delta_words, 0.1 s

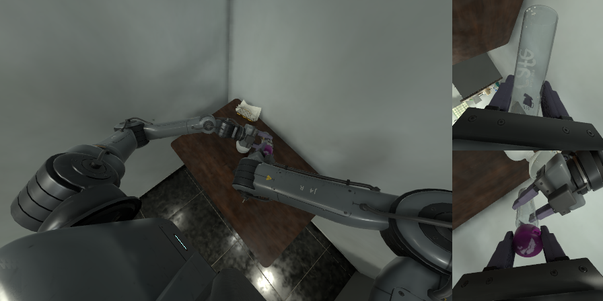R 161 569 218, 40 56 72, -57 -46 68, 47. L 188 642 290, 93 31 -17, 35 -67 66, 48. Base. Camera 1697, 0 93 36, 100 0 0

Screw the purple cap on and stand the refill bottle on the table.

R right 3 up 1 away 2 close 10 L close 9
